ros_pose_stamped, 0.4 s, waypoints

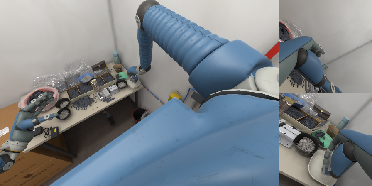R 772 -475 54, 9 0 -100, 100 2 9, 0, tips 30 62 176, 33 89 179, 11 70 105, -18 68 93. L 682 174 290, 7 -99 13, -100 -8 -3, 154, tips 26 17 196, 37 -167 199, 7 -168 200, -22 -169 194. Camera 85 -47 817, 51 -39 -77, -60 -80 1
right_pose: {position: {x: 0.7718, y: -0.4746, z: 0.0538}, orientation: {x: 0.701, y: 0.712, z: 0.032, w: 0.032}}
right_gripper: {position: 0.0000}
right_thumb: {thumb_x: 0.0297, thumb_y: 0.0616, thumb_z: 0.1765}
right_index: {index_x: 0.0333, index_y: 0.0893, index_z: 0.1786}
right_middle: {middle_x: 0.0110, middle_y: 0.0704, middle_z: 0.1048}
right_ring: {ring_x: -0.0184, ring_y: 0.0676, ring_z: 0.0929}
left_pose: {position: {x: 0.6822, y: 0.1739, z: 0.2900}, orientation: {x: 0.477, y: -0.456, z: 0.558, w: 0.503}}
left_gripper: {position: 0.1536}
left_thumb: {thumb_x: 0.0264, thumb_y: 0.0173, thumb_z: 0.1964}
left_index: {index_x: 0.0371, index_y: -0.1670, index_z: 0.1985}
left_middle: {middle_x: 0.0070, middle_y: -0.1676, middle_z: 0.1996}
left_ring: {ring_x: -0.0221, ring_y: -0.1686, ring_z: 0.1936}

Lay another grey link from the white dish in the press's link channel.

right_pose: {position: {x: 0.7712, y: -0.4742, z: 0.0624}, orientation: {x: 0.700, y: 0.713, z: 0.030, w: 0.028}}
right_thumb: {thumb_x: 0.0296, thumb_y: 0.0653, thumb_z: 0.1750}
right_index: {index_x: 0.0337, index_y: 0.0856, index_z: 0.1770}
right_middle: {middle_x: 0.0110, middle_y: 0.0704, middle_z: 0.1047}
right_ring: {ring_x: -0.0184, ring_y: 0.0676, ring_z: 0.0928}
left_pose: {position: {x: 0.6822, y: 0.1737, z: 0.2899}, orientation: {x: 0.478, y: -0.456, z: 0.558, w: 0.502}}
